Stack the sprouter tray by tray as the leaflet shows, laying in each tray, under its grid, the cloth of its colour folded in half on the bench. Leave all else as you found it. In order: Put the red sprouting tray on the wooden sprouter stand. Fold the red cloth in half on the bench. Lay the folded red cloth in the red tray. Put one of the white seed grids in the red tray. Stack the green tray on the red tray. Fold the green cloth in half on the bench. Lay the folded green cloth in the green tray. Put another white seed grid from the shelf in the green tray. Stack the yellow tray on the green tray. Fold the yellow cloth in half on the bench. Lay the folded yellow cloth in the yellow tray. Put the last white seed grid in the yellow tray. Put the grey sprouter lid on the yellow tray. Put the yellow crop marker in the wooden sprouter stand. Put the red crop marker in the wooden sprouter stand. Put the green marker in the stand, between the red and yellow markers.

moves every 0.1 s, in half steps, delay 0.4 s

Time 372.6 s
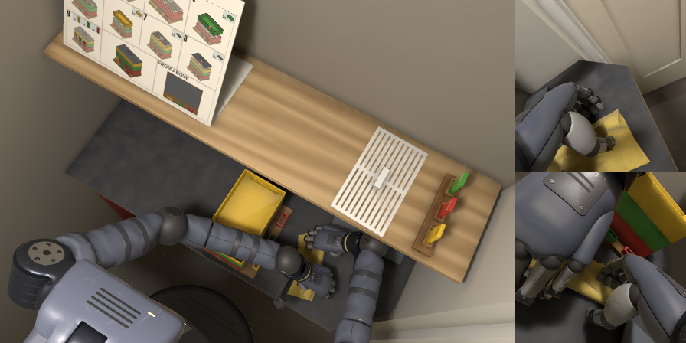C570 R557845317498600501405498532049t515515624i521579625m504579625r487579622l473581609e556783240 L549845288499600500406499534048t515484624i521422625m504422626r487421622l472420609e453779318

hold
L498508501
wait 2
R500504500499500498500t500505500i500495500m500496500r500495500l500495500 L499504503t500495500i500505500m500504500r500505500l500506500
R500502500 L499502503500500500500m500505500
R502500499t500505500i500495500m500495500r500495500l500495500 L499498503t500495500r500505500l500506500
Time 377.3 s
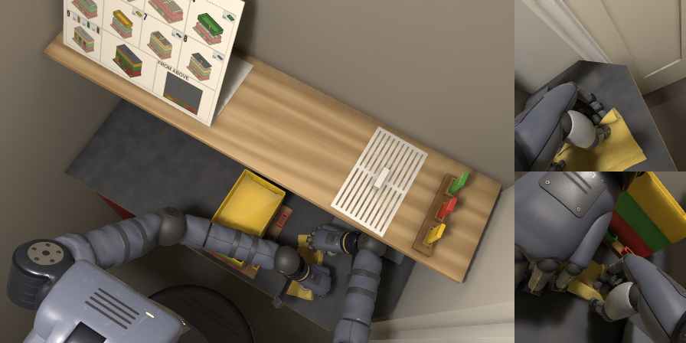C570 R556845317499600501405499533011t516533624i521560625m504558625r487556622l472557609e556783240 L549845288499600500406499534009t515466624i521440626m504444625r487444622l472442609e452779318

R502506499t500507500i500495500m500495500 Lt500495500i500510498
Rt500508500i500495500m500494500 Lt500494500i500509498
Rt500506498i499497499m500498499 Lt500496500i500504499m500502499
Rt501512496i499494498m500496498 L498508504t501492497i499506498m500504498
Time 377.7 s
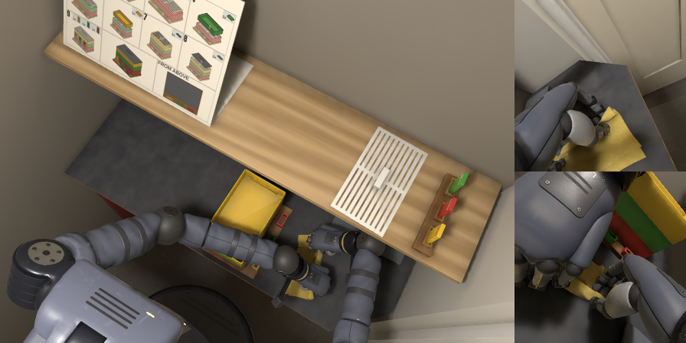C570 R555845317499600501405499533006t515535625i521556626m504554625r487550622l472550610e556783240 L548845288500600500406500534002t515463624i521442627m504450626r487451622l472448609e451780319

Rt501517495i499491497m500495498 Lt502487495i499509497m500506497
Rt502518495i499490497m500494498 Lt502485494i499510496
Lt502485495
hold
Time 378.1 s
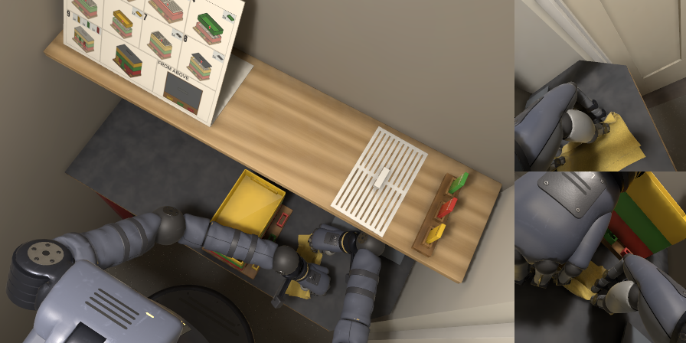C570 R555844317499600501405499533001t515536626i521553626m504551626r487547622l472549609e556783240 L548845288500600500406500534000t514462626i522449626m504451627r487453622l472451609e451780319

hold
R503504501 L498502504
R503500501t502518494 L498498504
R500494500 L497492502500500500500
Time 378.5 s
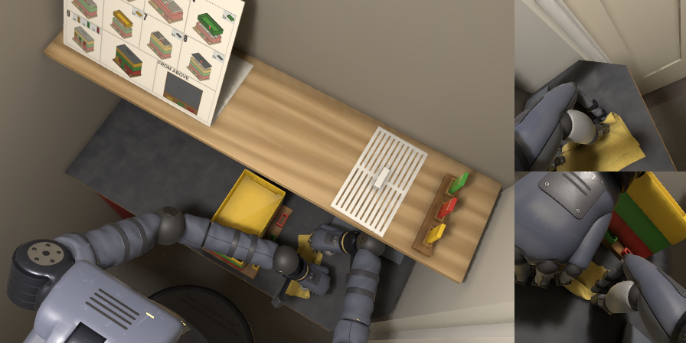C570 R555845317499600500405499533000t515538626i521553626m503550626r487547622l472549609e556783240 L548845288500600500406500534000t514462625i522449626m503451626r487453622l472451609e451780319

R500486500499500498500 L498486501
R498482501 L497482502
R497482502 L496482500499502498500
R497486502500502500500 L496486500
R499490503 L496490500500502500500
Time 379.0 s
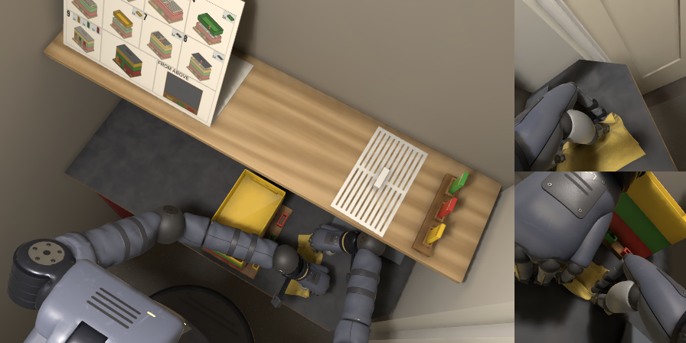C570 R555844317500600500406500533000t515538626i521552626m503549626r487547622l472549609e556783240 L548844289499600500406499534000t514462625i522449626m503451626r487453622l472451609e451780320

hold
hold
L500500500
hold
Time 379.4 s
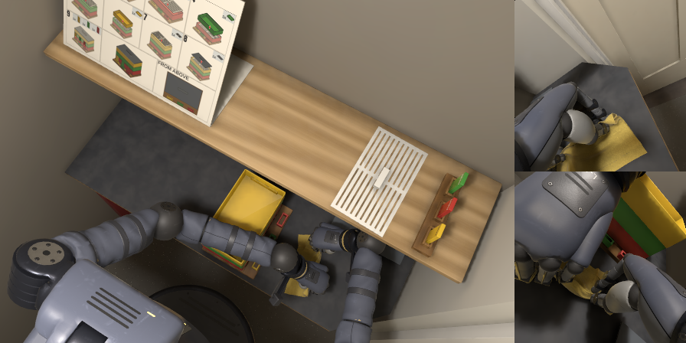C570 R555840318500600500406500533000t515539626i521552626m503549626r487547622l472549609e557783239 L547841289500600500406500535000t514462625i522449626m503451626r487453622l472451609e450779322

R500498500 L500498500
R498492501502502503500 L498492501500502500500
R497482502504506507500 L494482501500504500500
R494472501503510510500 L489470504500506500500
R492464502504512511500 L485462506500508500500
R491462505506512515500 L483460507500508500500e491476536
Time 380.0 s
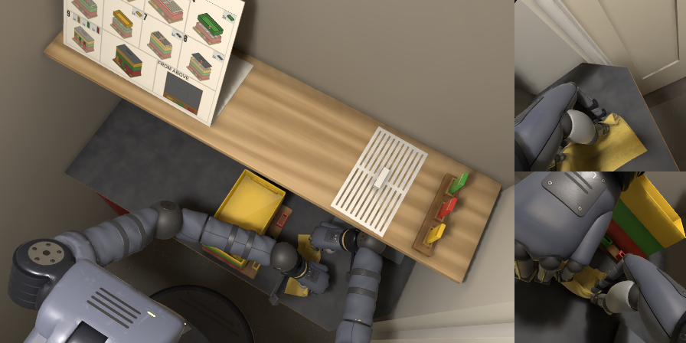C570 R555840318500600500406500533000t515539626i521552626m503549626r487547622l472549609e557783239 L547840289500600500406500535000t514462625i522449626m503451626r487453622l472451609e449779322

R491464505507512517500 L481462507500508500500e493466543
R491464505509512516500 L478464510500508500500e491470540
R491466505509510516500 L477466511500508500500
R489468504509510516500 L475466512500506500500
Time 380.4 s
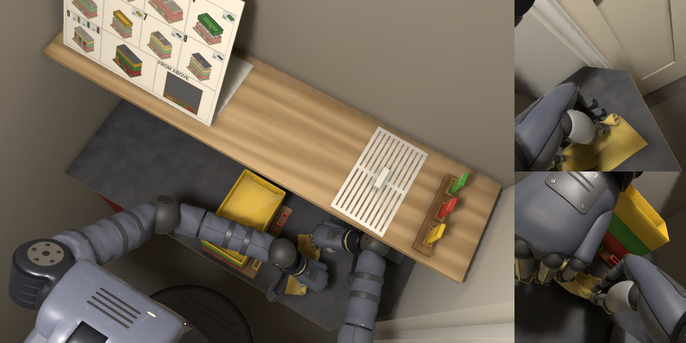C570 R553834318494600503408493539000t515539626i521552626m503549626r487547622l472549609e558783236 L545834290500600500408500539000t514462625i522449626m503452626r487453622l472451609e448777326

R488470507509510516500 L475468512500506500500
R491476505507508512500 L479474512498506501500
R493482504505506509500 L484482509
L491492505
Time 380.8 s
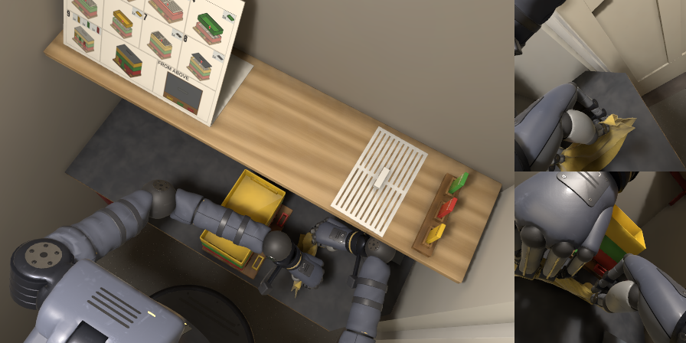C570 R551826320483598510414480546000t515539626i521552626m503549626r487547622l472549609e557784233 L540826292500600500410500545000t514462625i522449626m503452626r487453622l472451609e445772334

hold
hold
L500500500
hold
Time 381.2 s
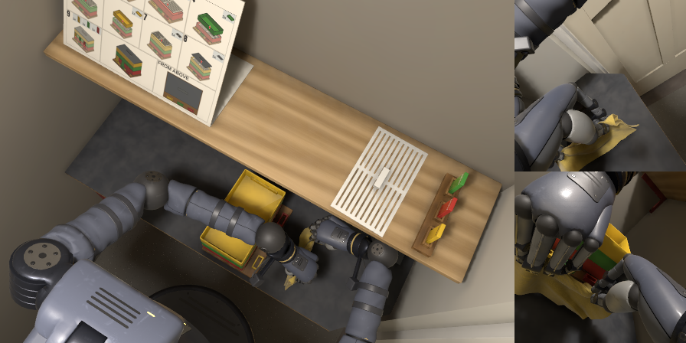C570 R549821321475595516419470550000t515539626i521553626m503549626r487547622l472549609e556785231 L536821295500600500412500548000t514462625i522449626m503452626r487453622l472451609e442770338

hold
hold
hold
hold
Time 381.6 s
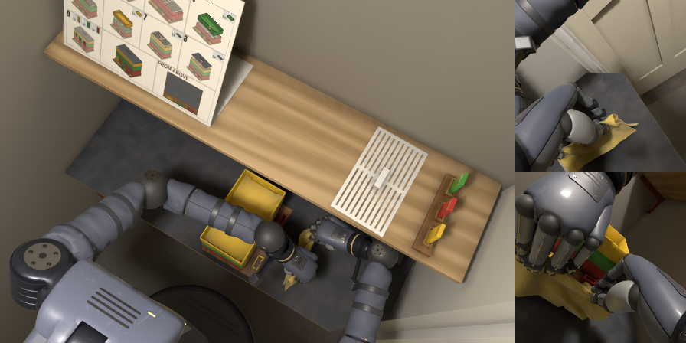C570 R549821321474595517419469550000t515539626i521553626m503549626r487547622l472549609e556785231 L535820295500600500412500548000t514462625i522449626m503452626r487453622l472451609e441770339

hold
R497488502503500505500 L497488502500502500500
R493474504505500509500 L491474505
R488460507508500514500 L484458509502502499500
R484450509510502517500 L478450510500504500500
R479448512511502519500 L474448515
R476450514511502519500 L471450517501504502500
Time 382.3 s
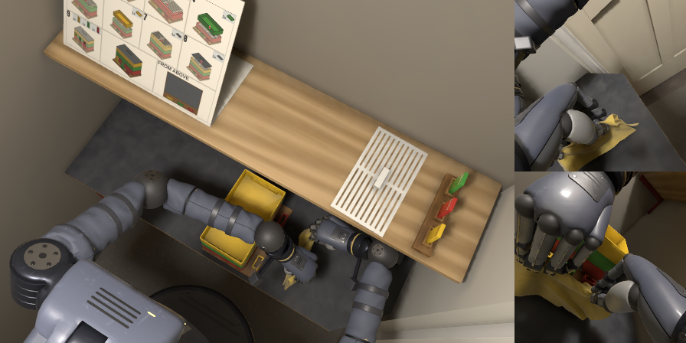C570 R548820321473595517420468550000t515539626i521553626m503549626r487547622l472549609e556785231 L535820295500600500412500548000t514462625i522449626m503452626r487453622l472451609e441769339

R472452516510500517500 L469450518
R469454518508500514500 L467452519
R465458520507500512500 L464456521
R462462522507500512500 L460460523
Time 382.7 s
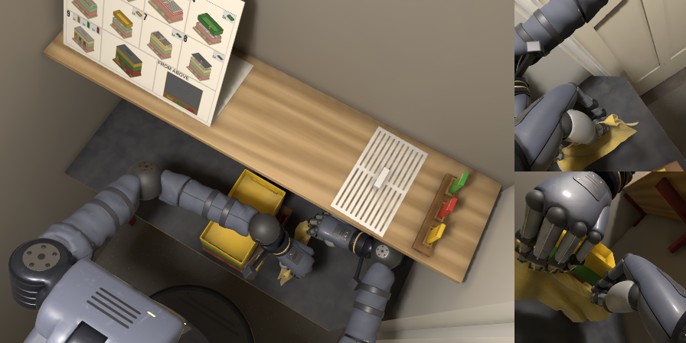C570 R545810323462590524424455548000t515539626i521553626m503549626r487547622l472549609e555786231 L531810297500600500413500550000t514462625i522449626m503452626r487453622l472451609e438765344

R457470525509500511500 L454470524
R453476527508500509500 L453476527e452482525
R450484529 L450484529
R448488530 L448488530
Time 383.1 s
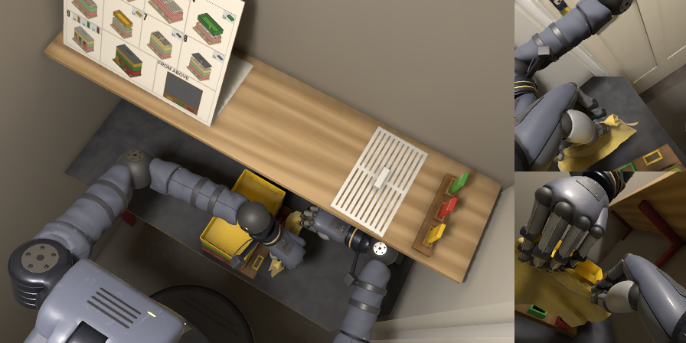C570 R538800327453583529430444545000t515539626i521553626m503549626r487547622l472549609e553787233 L524800302500600501414500551000t514462625i522449626m503452626r487453622l472451609e433761349

R447494528 L447494528
R447496528 L447496528
R446498531499502498500 L447498528499500498500
R446498531 L446500531
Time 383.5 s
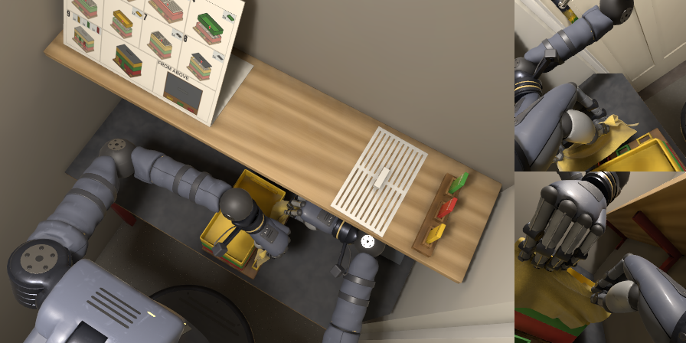C570 R528794333448578533434438542000t515539626i521553626m503549626r487547622l472549609e549789237 L514794307500600501414500551000t514462625i522449626m503452626r487453622l472451609e423757354

R446500531498500497500 L446502531497500499500
R448504530497500495500 L446504531497500499500
R447504528497500495500 L448506530499500498500
R447506528497500495500 L450508529498500497500
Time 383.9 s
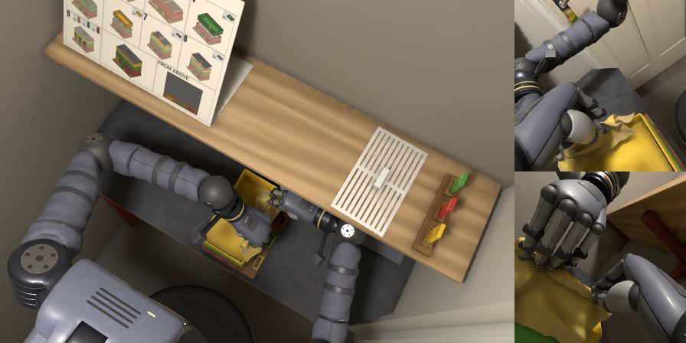C570 R517793340448579533434439543000t515539626i521553626m503549626r487547622l472549609e545791242 L502793314501600501414500551000t514462625i522449626m503452626r487453622l472451609e409756357

R452514528493500488500 L453516527
R457524525489500481500 L457526522499500498500
R467524519490500483500 L469526518499500498500
R478522513490500487500 L479522512
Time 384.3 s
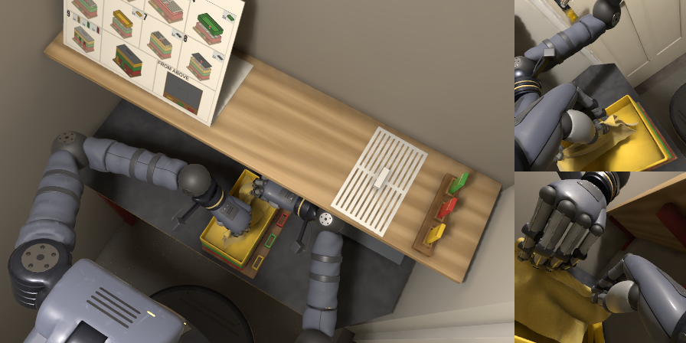C570 R505794346451581531432442544000t515539626i521553626m503549626r487547622l472549609e541792248 L491794320502600499414502551000t514462625i522449626m503452626r487453622l472451609e395755357

R491512505 L490514506
R497504499
L502500499500500500500
hold
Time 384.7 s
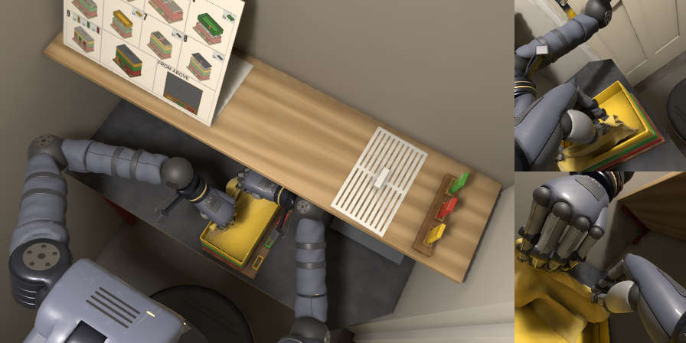C570 R496798351460588525426452547000t515539626i521553626m503549626r487547622l472549609e539790255 L482798325504600498414505551000t514462625i522449626m503452626r487453622l472451609e383755354

hold
hold
R500492500504500502500 L497496499
R500482500507502508500 L496490500
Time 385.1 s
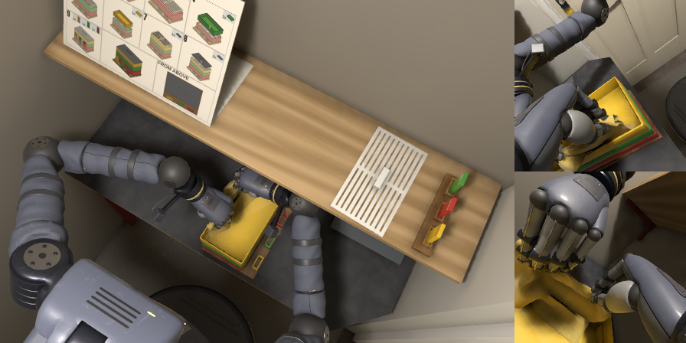C570 R495800352462590523425456548000t515539626i521553626m503549626r487547622l472549609e538790257 L481800326504600498414505551000t514462625i522449626m503452626r487453622l472451609e381756354

R497472499511502515500 L495486503
R494468501513500518500 L495484503
R495464503514500520500 L493484504
R495464503512500521500e500502493 L492486507
R494472501510500517500e508498493 L494490506
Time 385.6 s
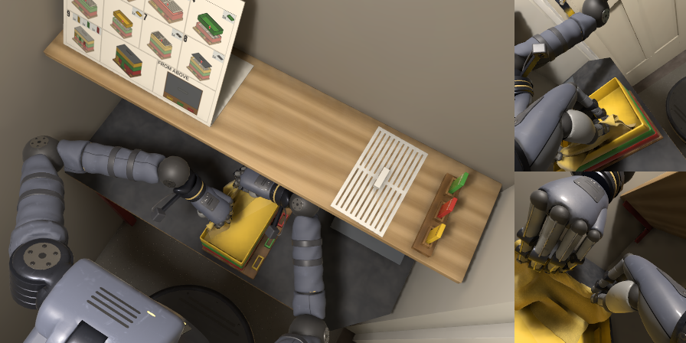C570 R495799352461589525425454548000t515539626i521553626m503549626r487547622l472549609e538790256 L481799326504600498414505551000t514462625i522449626m503452626r487453622l472451609e381755354

R497480502507500512500e509498495 L495494503
R498490501504500507500e503500498
hold
hold
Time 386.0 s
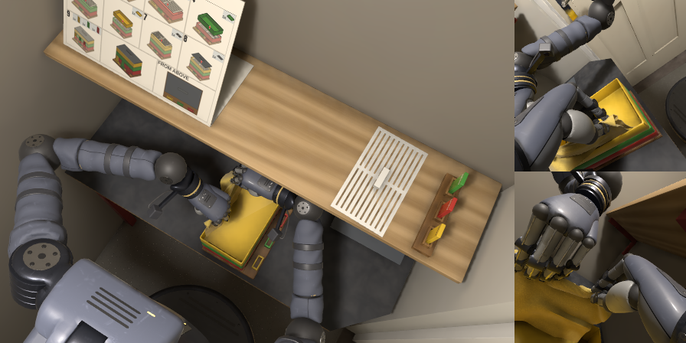C570 R493792353450580533433440543000t515539626i521553626m503549626r487547622l472549609e537792254 L479796327504600498414505551000t514462625i522449626m503452626r487453622l472451609e379753354

hold
hold
R500504500498500497500 L499504498497500499500
R498512501496500493500 L499510498
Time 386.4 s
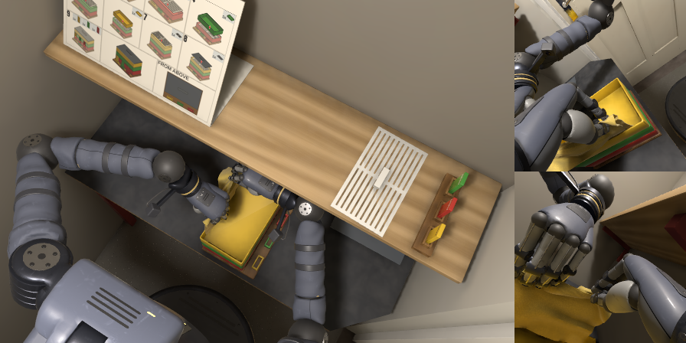C570 R492788353444574536438433540000t515539626i521553626m503549626r487547622l472549609e538792254 L478795328504600498414505551000t514462625i522449626m503452626r487453622l472451609e379753354

R498520501493500488500 L502518499
R502524499491500484500 L503524498
R504524495490500483500 L505524497e504504500
R508522493491500484500 L509520495
R513520490490500487500 L512516493
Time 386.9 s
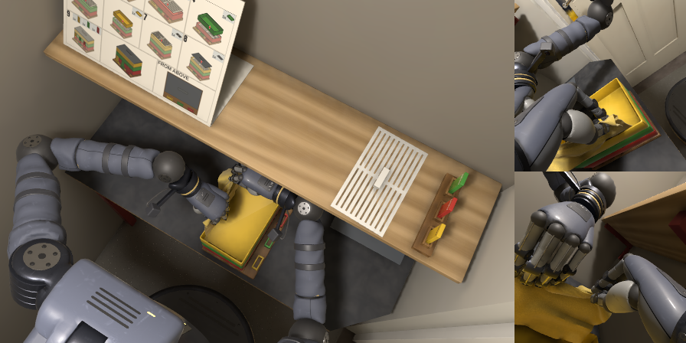C570 R492790353447577535435436542000t515539626i521553626m503549626r487547622l472549609e538791254 L478797328505600497414506551000t514462625i522449626m503452626r487453622l472451609e378753354

R519518489491500489500 L513516490
R522516490493500488500 L516514491
R519514489493500488500 L516512491
R519514489493500488500 L516512491
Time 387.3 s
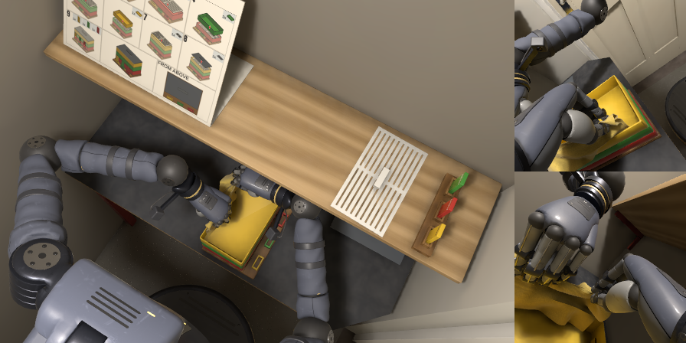C570 R494794352455584530429446546000t515539626i521553626m503549626r487547622l472549609e541789255 L480801327505600497414506551000t514462625i522449626m503452626r487453622l472451609e380755353

R519516489493500488500 L516512491
R517518490490500487500 L514514492
R516520491489500485500 L514514492
R516520491491500484500 L514514492
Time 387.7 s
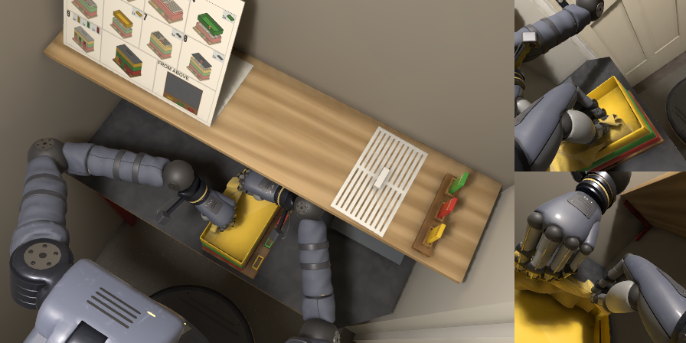C570 R498798350463589524425455549000t515539626i521553626m503549626r487547622l472549609e544788254 L483804325505600497414506551000t514462625i522449626m503452626r487453622l472451609e383757353

R516520491491500484500 L514514492
R516520491489500485500 L513514490
R517520493488500484500 L512516493
R514518492489500481500 L512516493
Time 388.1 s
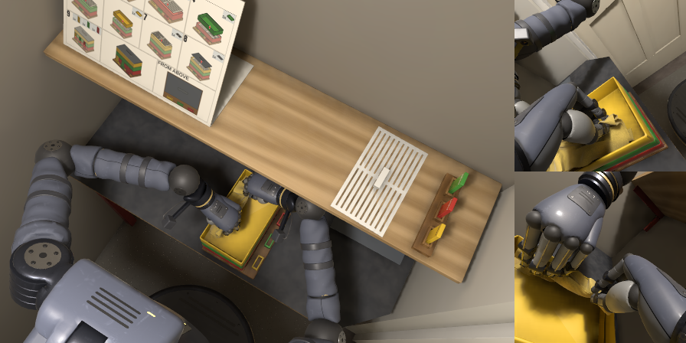C570 R503803347473595518421468551000t515539626i521553626m503549626r487547622l472549609e547786254 L486807323505600497414506551000t514462625i522449626m503452626r487453622l472451609e386760353

R512518493489500481500 L512514493
R512518493486500480500 L511512491
R511516496486500480500 L510512494
R509512495490500483500 L509510495
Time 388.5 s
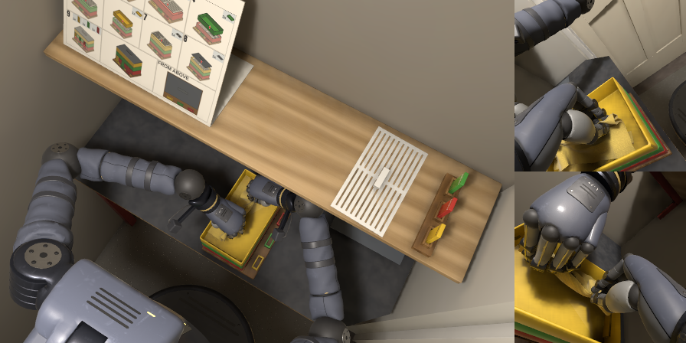C570 R506808345485598510417482553000t515539626i521553626m503549626r487547622l472549609e549784255 L489811322505600497414506551000t514462625i522449626m503452626r487453622l472451609e389762353

R505508497493500488500 L507506496
R503504498
hold
hold
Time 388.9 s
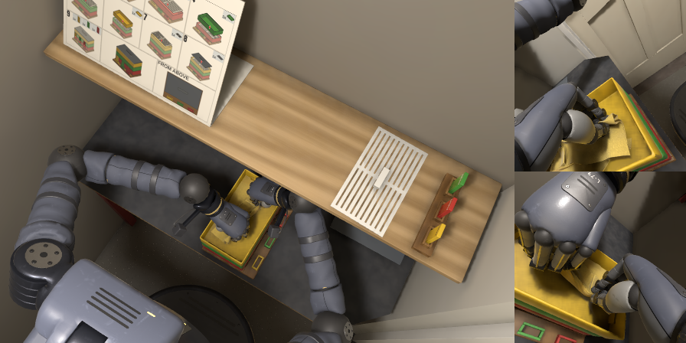C570 R509811343499600501416499554000t515539626i521553626m503549626r487547622l472549609e550781258 L492813320505600497414506551000t514462625i522449626m503452626r487453622l472451609e392764352

hold
R500502500499498498500 L502498496
L506492494
R502500499499500498500 L512486493501500497500
R502500499498500497500 L517484490
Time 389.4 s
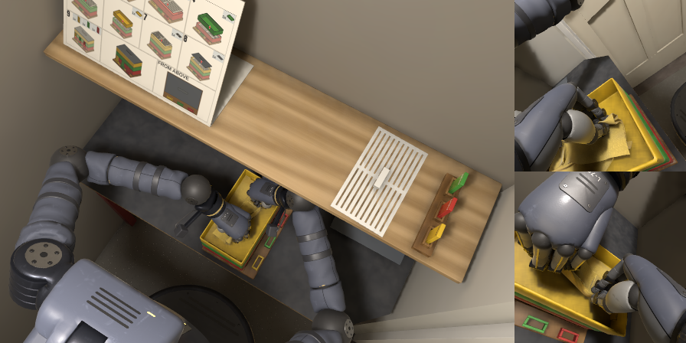C570 R510812343503600498416503554000t515539626i521553626m503549626r487547622l472549609e551780259 L492814320505600497414506551000t514462625i522449626m503452626r487453622l472451609e393765352

L519482489498500497500
R500500500499500498500 L516480491
R500502500499500498500 L512484493499500498500
R498502501499500498500 L509488495499500498500
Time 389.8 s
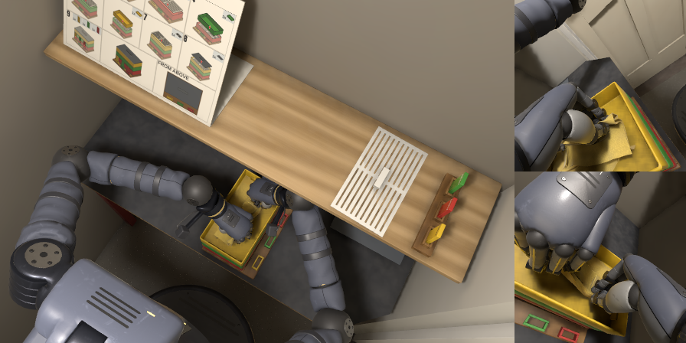C570 R510812343504600498416505554000t515539626i521553626m503549626r487547622l472549609e551780259 L494812319506600497414507551000t514462625i522449626m503452626r487453622l472451609e394765352

L505494497
hold
hold
hold
